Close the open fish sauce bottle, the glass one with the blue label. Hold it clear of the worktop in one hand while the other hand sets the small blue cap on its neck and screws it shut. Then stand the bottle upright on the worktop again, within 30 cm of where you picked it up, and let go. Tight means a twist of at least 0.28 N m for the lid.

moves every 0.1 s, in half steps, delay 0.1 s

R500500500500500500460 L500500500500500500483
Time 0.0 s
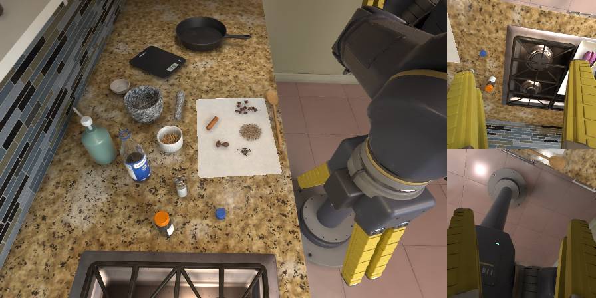C554 R589582423500600500476500597110e572557500 L543593282500600500524500403110e570567357

R496504498500500500460 L496502500500498502500
R490512494500500502460 L488506498498494508500
R481524485500498504460 L472514495495484518500
R469538477498498504465 L454522492493474528500
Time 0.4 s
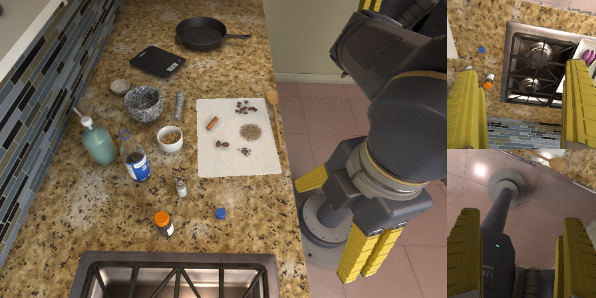C554 R588583422499600500476500597094e571558500 L541594281496600499527500404099e569568357

R457554468498498506500 L438528487488466540500
R445568464498498508500 L425530481484460549500e472636497
R444570460498496510500 L423524475480462555500e477656483
R446568462498496510500 L429512467476468555500
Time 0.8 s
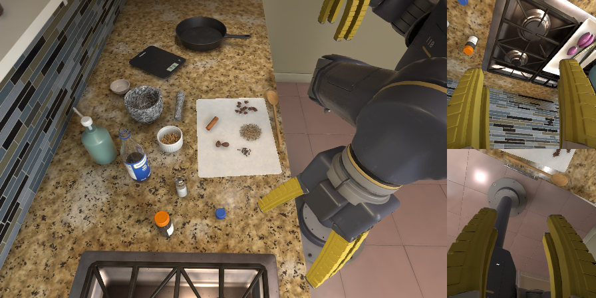C554 R578596415495600499474500597065e567564496 L527599278468593484551503414093e564589356

R448564462498498508500 L439502464470476553500
R448564462496498508500e477548477 L449490464460488548500e520682399
R448564460496498510500e477550477 L457484468452498542500e532654407
R446566458496498510500e479546473 L467474475445508532500e534618441
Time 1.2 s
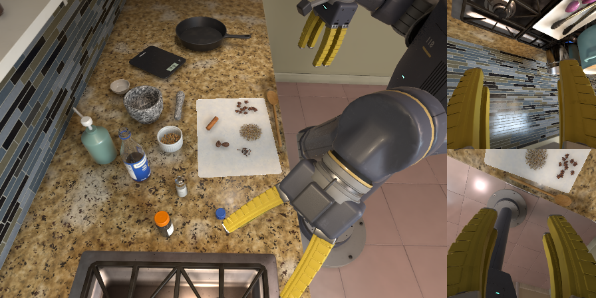C554 R566610407489599497472500596065e562573492 L515598271443570457562502421093e564627342

R444566454498496510500e481544469 L477468481437514521500e534596459
R442570448498496510500 L484466491432520509500e536584461
R440570442496498510500 L492470498428524497500e536574457
R442568438496498510500 L496476506428524487500e536562453
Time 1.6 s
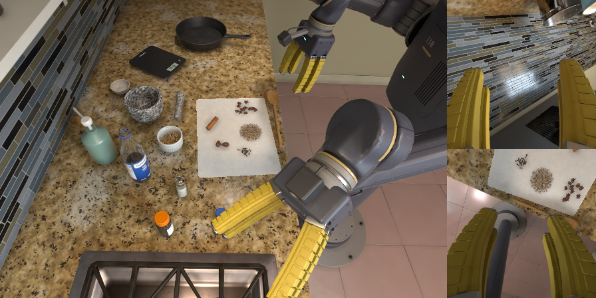C554 R554625396483598495470500595065e558583485 L511593268430538440553472420093e571648331

R443566436496496510500 L495482514429522479500e536552449
R443564432496496510500 L495488518431522471500e534542445
R445562430496498512500 L495492520433522467500e532532441
R447560428496498512500 L495496522435522465500e533526437
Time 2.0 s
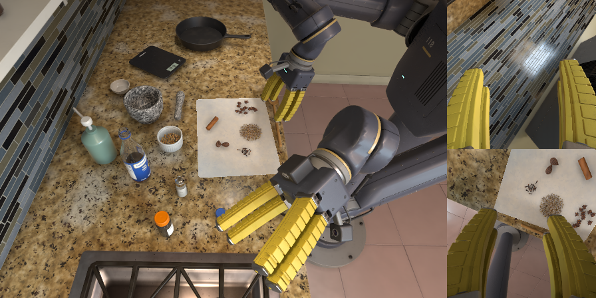C554 R544637384478597492468500595065e554593474 L510590271425521437535432436093e578659321

R447558424496496510500 L495502524437522463500e533518435
R447556422496496510500 L493504526438522461500e533510431
R447556420496498510500e501516430 L493506526438522461500e533504429
R449554420496498510500e505514428 L493510526438522461500e533498429
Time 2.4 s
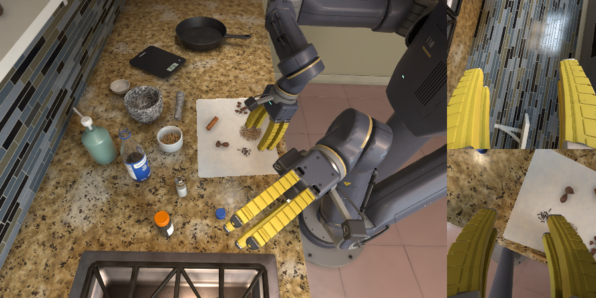C554 R532650368472595490466500594065e553602460 L508590277420513441504404473093e585663307

R449550420496498510500e507528424 L493512526440522460500e531490429
R451552418496498508500e511526420 L491514528440522460500e531484429
R449552416496498510500e515522419 L493516528440524460500e529478431
R451550418496498510500 L493518528440524462500e529474433
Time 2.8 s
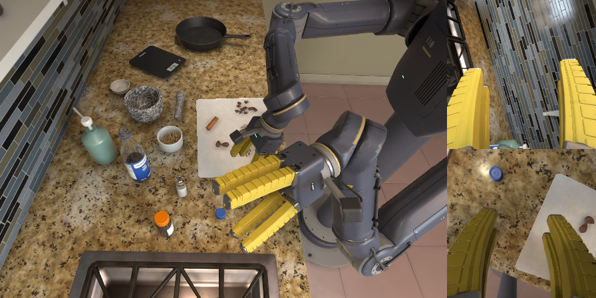C554 R520663349466593487465500594065e555606444 L506593283415513449471408525093e591661292

R451550420496496510500 L493518530442524462500e527466437
R457544428496496508500e527528421 L493516526447522466500
R464538439496498508500e527514429 L495512522455518470500
R474526457 L497508514469514479500
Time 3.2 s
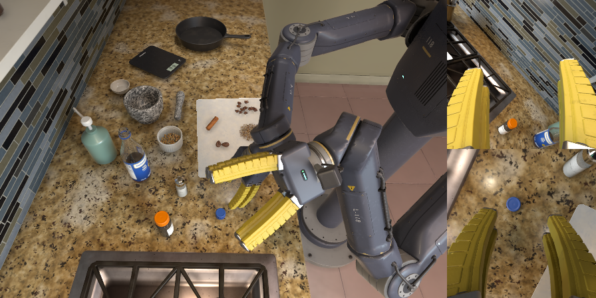C554 R512672334462591485462500593065e560613425 L505597289412516456457433561093e597655280

R481516471498500504500 L498504510481510485500
R489506486
L500500502498502498500
hold
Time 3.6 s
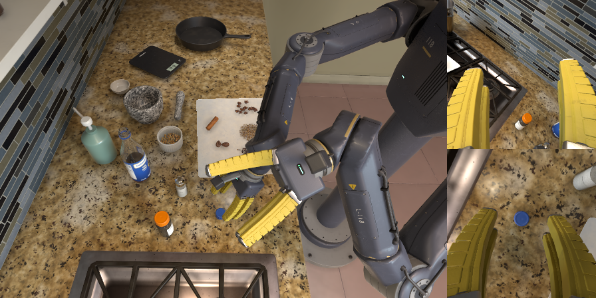C554 R507677328460590484462500593065e564615417 L504598291411520459455450574093e598651275

hold
R498508500500500502483
R496522500
R494540498
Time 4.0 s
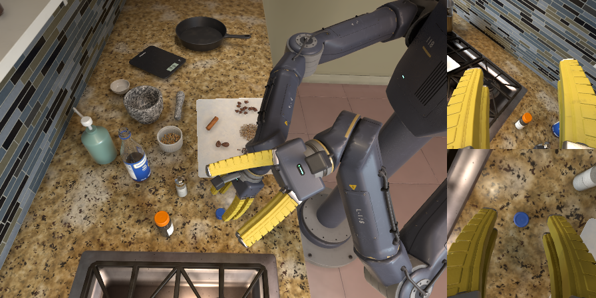C554 R507678328459590484462500593065e564615417 L504598291411520460455450574093e598651275

R490554498
R486554497
R484546497
R486534495
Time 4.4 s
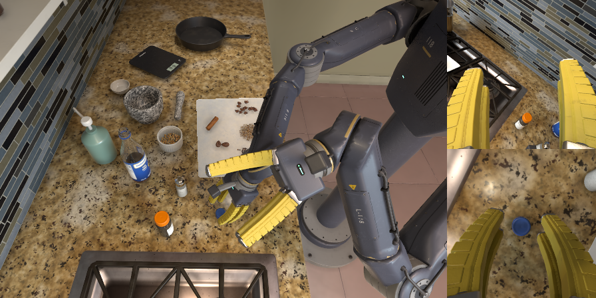C554 R505688327459590484462500593049e566622414 L504598291411520460455450574093e598651275

R492524496
R494512498
hold
hold
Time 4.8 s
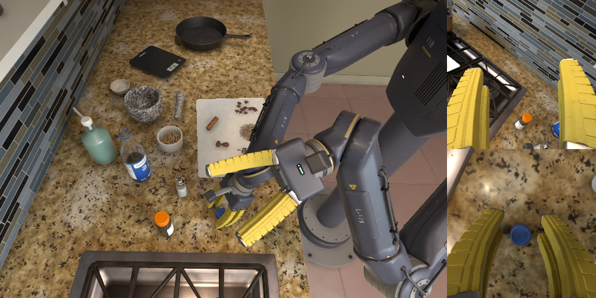C554 R503693326459590484462500593049e568625411 L504598291411520460455450574093e598651275

hold
R500500500500500500477
hold
hold
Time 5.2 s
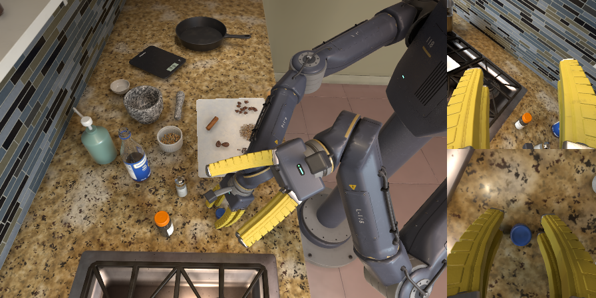C554 R503693326459590484462500593049e568625410 L504598291411520460455450574093e598651275

hold
hold
hold
hold
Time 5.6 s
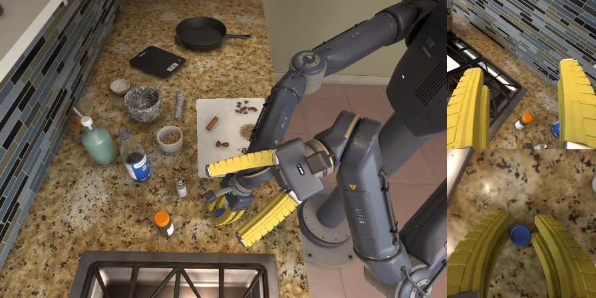C554 R503693326459590484462500593030e568625410 L504598291411520460455450574093e598651275

hold
R500498500
R500490500
R500478500
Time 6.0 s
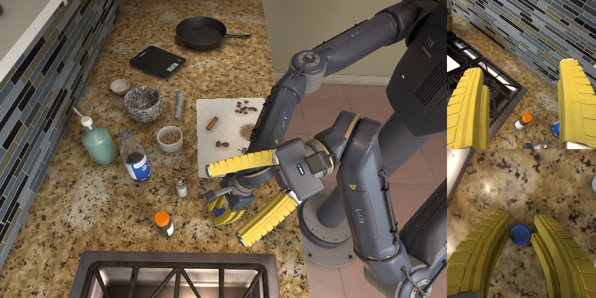C554 R503692326459590484462500593030e568625410 L504598291411520460455450574093e598651275

R500458502
R502438506500502500500
R507422524500508498500e474452537
R512414543500514498500e468444555
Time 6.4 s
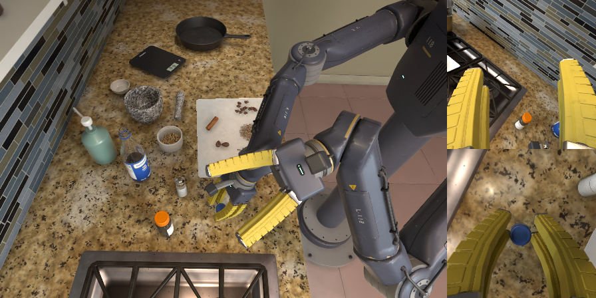C554 R503682327459590484463500593029e566619413 L504598291411520460455450574093e598651275

R518414557500518500500e467438565
R521416565500522500500
R521416569500524498500
R521416569502524498500 L500500502
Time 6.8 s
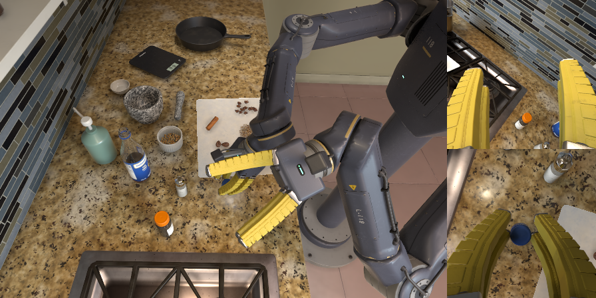C554 R507666338456589488475500597029e559607426 L504598291411520460456450574093e598651275

R521418569502522498500 L496506508498500500500
R521418569500522498500e494436554 L491512516496502498500
R521418571500524498500e496438554 L483524531494504496500
R523418571502524498500e502434550 L476534545492506496500
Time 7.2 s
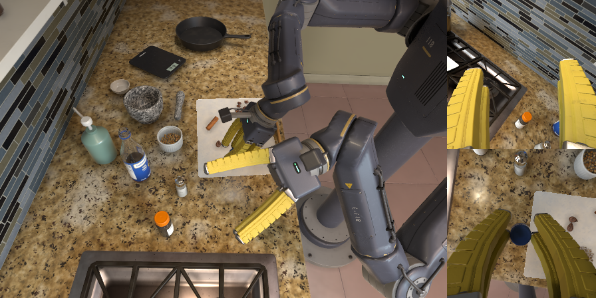C554 R512646354455589496493501600029e557592439 L503600293410520460456452576093e598651276

R523420573502524498500e506432550 L468548561490510494500
R523422573500524498500e508434552 L459556572488510494500
R523422573500524498500e512438553 L457560578486510493500
R523422575502524498500e514438553 L457562582486512491500
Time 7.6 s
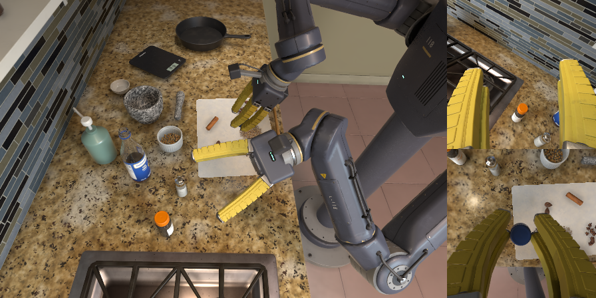C554 R517629369456590504510501599029e557578451 L495610307409521465459460582093e595656283

R525426577502522498500 L455558580486512491500
R527426579502522498500 L453556580486512491500
R525428579500522498500 L451554580486510493500e478514551
R525432577500522500500 L449552580486510493500e478510553
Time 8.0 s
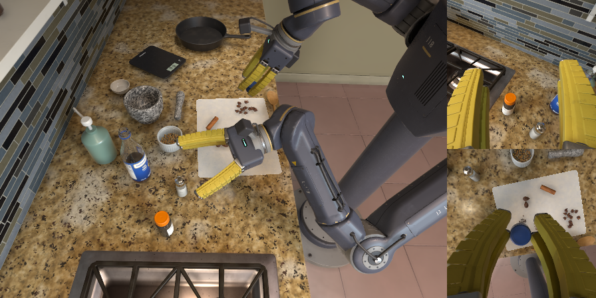C554 R522615384457590510524500597029e561565463 L487621322408523469463470588093e591661294

R521442567500520500500 L447550582484510493500e476508557
R518452555502516498500 L447550582484510493500e475504561
R511466536502512498500 L445548580486510493500e474500561
R507480522 L445546580486510493500e473498565
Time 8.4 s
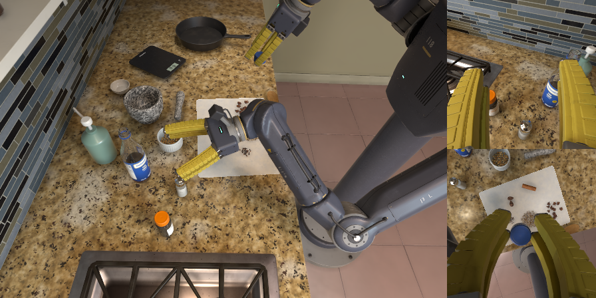C554 R527601399459590517538500592029e566555473 L474634342407525473469483594093e585662306

R504492510500502500500 L445544580486510493500e473494567
L445542578486508493500e475490567
R498500500 L451536566488508496500e478488559
L462530554490506496500e484490549
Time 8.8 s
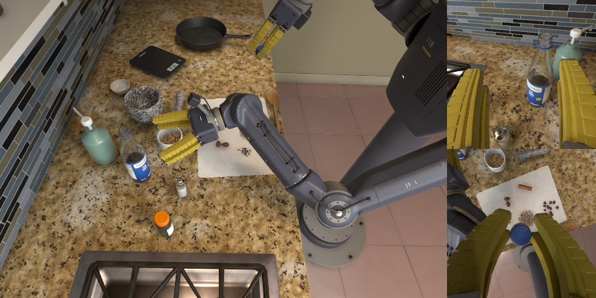C554 R528599401460590518540500592029e567553475 L463642357407527476474494596093e579661321

L474520537492504498500e489492534
L485512523496504498500
L494506508
L498502502
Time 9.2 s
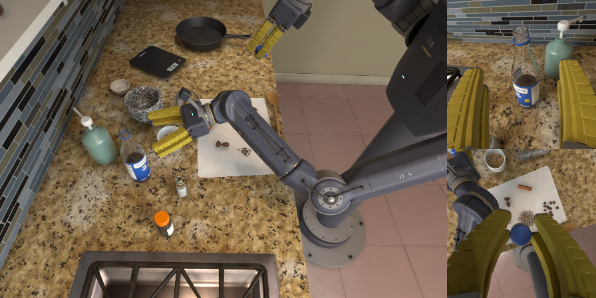C554 R527599401460590517540500592029e567553475 L457647366406527478477500597093e577659329

L500500500500500500500
L500500500
hold
L496508500
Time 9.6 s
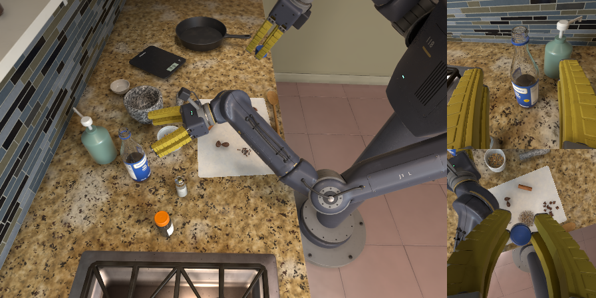C554 R527599401460590517540500592029e567553475 L457647366406528478477500597093e577659329

L492518498
L484532495
L476546493
L466564493
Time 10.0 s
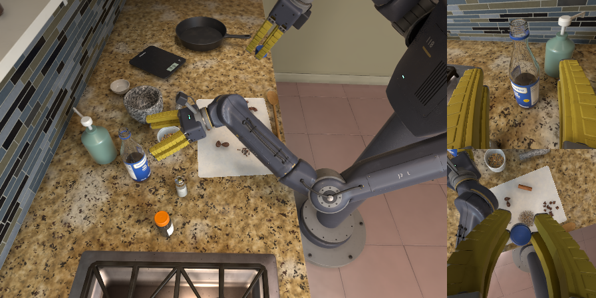C554 R527599401460590517540500592029e567553475 L454652365406528478477500597093e577660331

L462572492e501506524
L458570492e497498526
L456560490
L454544490
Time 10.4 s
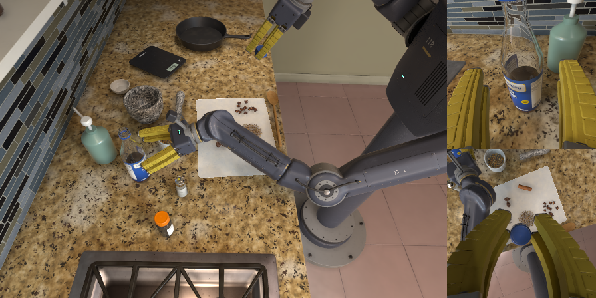C554 R527599401460590518540500592029e567553475 L447665364407528478477500597093e577661336

L458528490
L468516493
L478510495
hold
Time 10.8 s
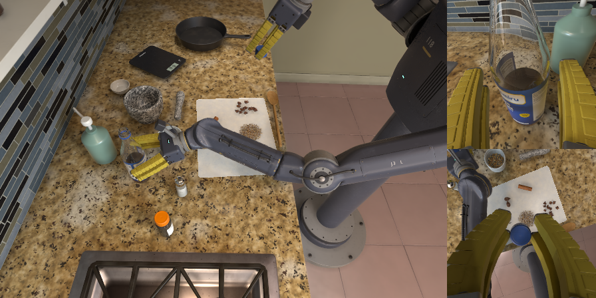C554 R527599401460590518540500592029e567553475 L438672362406528478477500597093e574657343

hold
hold
hold
L498500500500500500460
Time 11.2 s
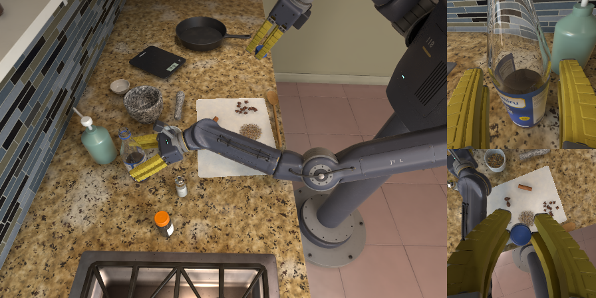C554 R527599401460590517540500592029e567553475 L437673362406528478477500597093e573655345

L498500500500500500460
L500500500500500500460
hold
L500500500500500500460
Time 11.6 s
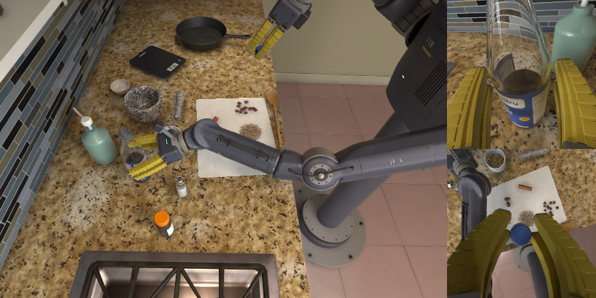C554 R527599401460590517540500592029e567553475 L437673362406528478477500597079e573655345

L500500500500500500460
L500498500500500500460
L500500500500500500490
L500498500500500500490
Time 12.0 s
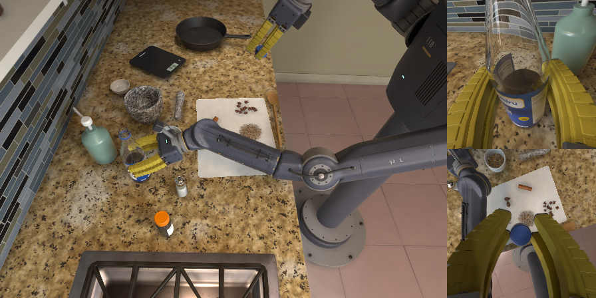C554 R527599401460590517540500592029e567553475 L437673362406528478477500597062e573655345

L500490500500500500490
L502476500
R502500500 L504452504
L508432504e493486478
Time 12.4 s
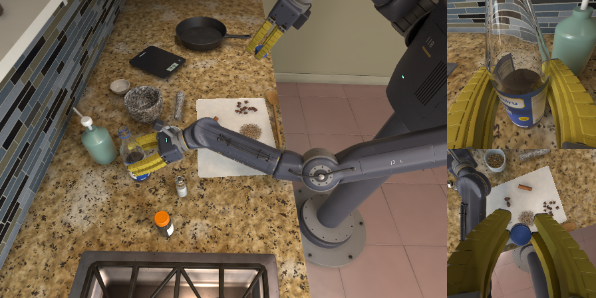C554 R527599401460590517540500592029e567553475 L437671361407528478477500597062e573655344

L514416505e493484470
L522412505e495488468
L544422510e504504460
L564436511e514518453
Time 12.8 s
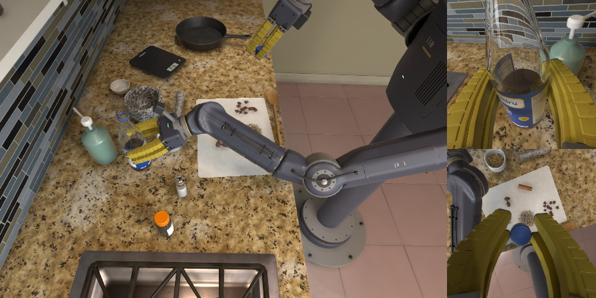C554 R527599401460590517540500592029e567553475 L441654363407528478477500597062e572653339

L582458509e522532449
R500500498 L590474508e526538449
R498498492 L594484508e528538451
R495498482 L594486506e528532455
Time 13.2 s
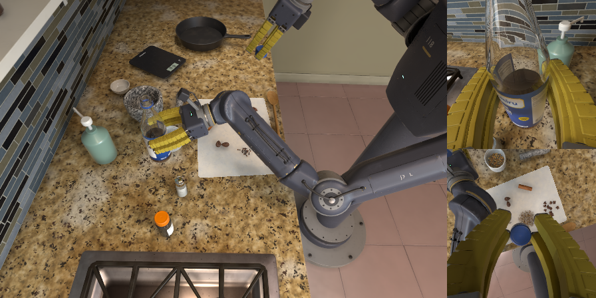C554 R527599401460590517540500592029e567553475 L459646365406528478477500597062e576658328

R491496464500498500500 L594490502e528528457
R486496447500496500500 L592492498e528526457
R485496435500494502500 L592496494e528524459
R481494431500494502500 L590500492e528522459
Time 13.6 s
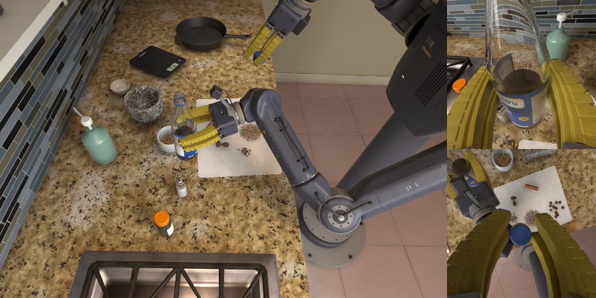C554 R525599392460590517538500592029e567553468 L479644365406528478477500597062e582665318

R481492429500494502500 L589504488e530522459
R481494427500494502500 L587506484e532520459
R481496429500494502500 L587508482e532520459
R481496431500494500500 L585510481e532518461
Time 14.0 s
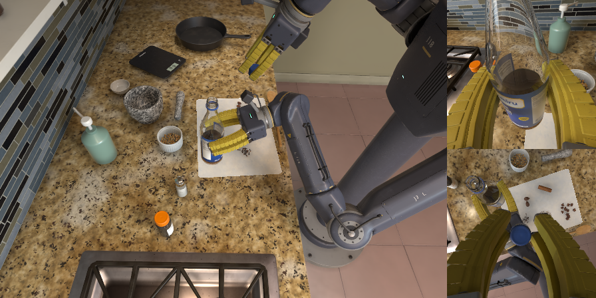C554 R521597377459590515534500594029e567553452 L499645362406528478478500597062e589670309

R483504435500494500500 L577510483e529516465
R484512441498496502500 L569508485e525512471
R488526455 L549504488e519508479
R493534470500498502500 L528502491e510504488
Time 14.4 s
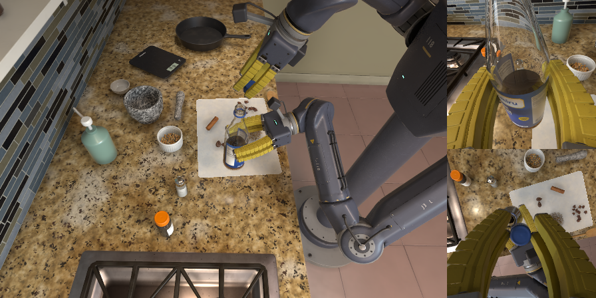C554 R517599363459590514531500595029e568556438 L514647359406528478478500597062e595673302

R497532482 L512500496
R498522490
hold
hold
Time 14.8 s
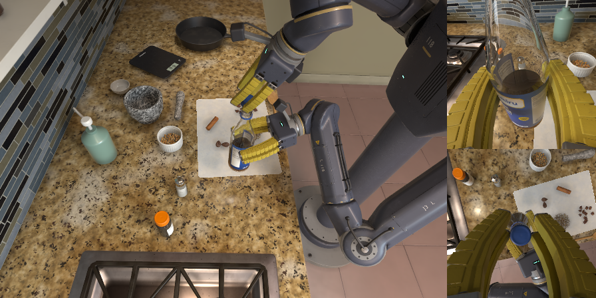C554 R516605360458590514531500595029e567560433 L517648358406528478477500597062e597674300

R500500500
hold
hold
R500504500
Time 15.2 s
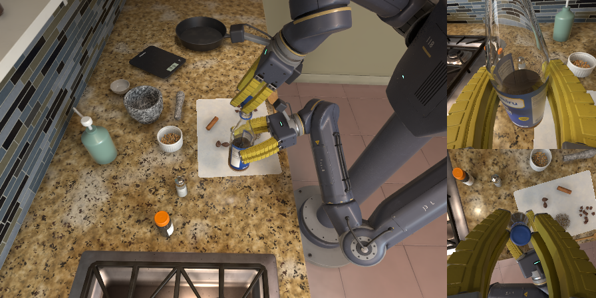C554 R516605360458590514531500595029e567561433 L517648358406528478477500597062e597674300

R500508500
R498510500
R500510500
R500512500
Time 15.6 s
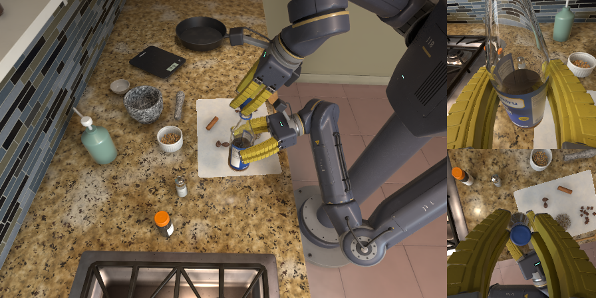C554 R516607360458590514531500595029e567562433 L517648358406528478477500597062e597674300

R500512500
R500512500
R502510500
R502512500
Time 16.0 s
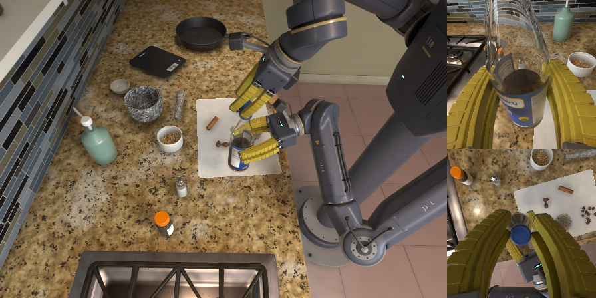C554 R516609360458590514531500595030e566563434 L517648358406528478477500597062e597674300

R500514500
R500516500
R502514498
R500500500 L500498500500500500500
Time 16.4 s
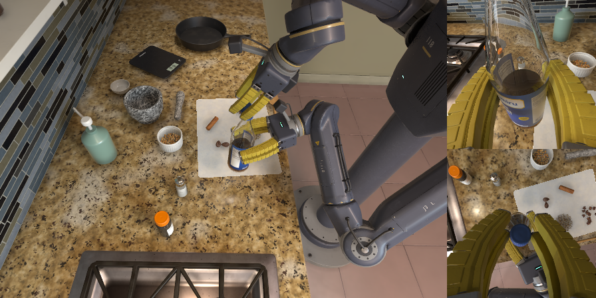C554 R516611360458590514531500595030e566564434 L517648358406527478477500597062e597674300

hold
R500498500 L502496500
hold
hold
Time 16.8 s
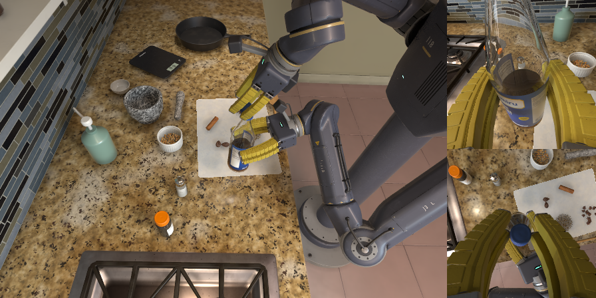C554 R516610360458590514531500595029e566564434 L517648358406527478477500597062e597674300

hold
hold
R502500498
R504500498
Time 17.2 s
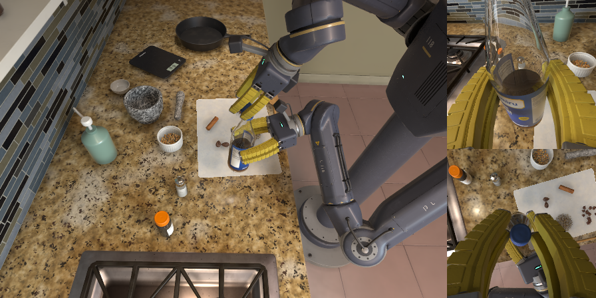C554 R516610360458590514531500595029e566564434 L517648358406527478477499597062e597674300

R504500498
hold
R502504500
R502508500
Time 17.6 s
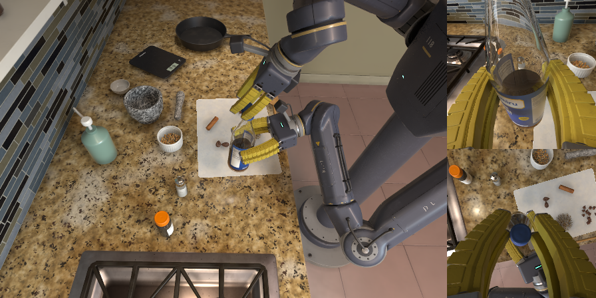C554 R516610360458590514531500595029e566563434 L517648358406527478477499597062e597675300

R502510500
R500510498
hold
R502498500 L502496500500500500500
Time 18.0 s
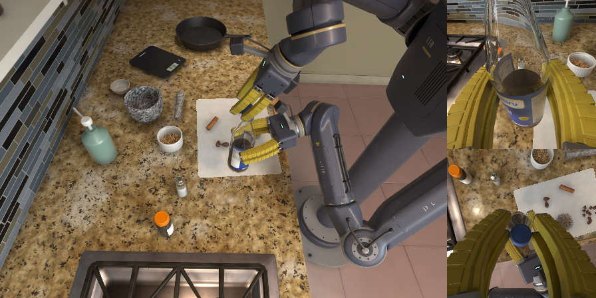C554 R516611359458590514531500595030e566564434 L517649358406527478477499597062e598675300

hold
hold
hold
L500498500
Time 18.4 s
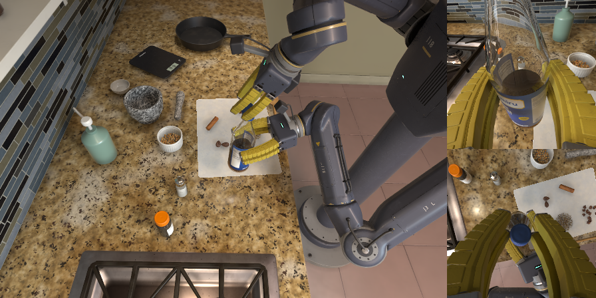C554 R517611360458590514531500595030e566563434 L517648358406527478477499597062e598675300

hold
hold
R502500498
R504500498
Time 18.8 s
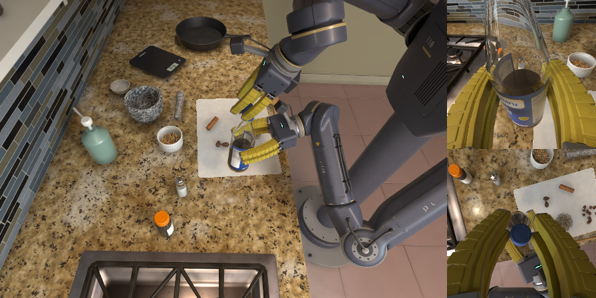C554 R517611360458590514531500595029e566564434 L517648358406527478477499597062e598675300

hold
R502502500
R500506500
hold
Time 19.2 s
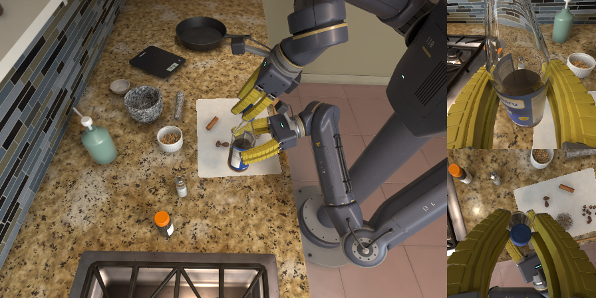C554 R517611359458590514531500595029e566563434 L517649358406526478477498597062e598675300

R502508500
R502508500
hold
hold
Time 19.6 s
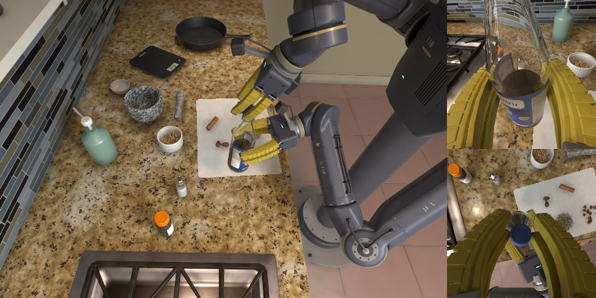C554 R517611359458590514531500595030e566564434 L517649358406527478477498597062e598675300

R500506498500500500514
hold
hold
R502506500
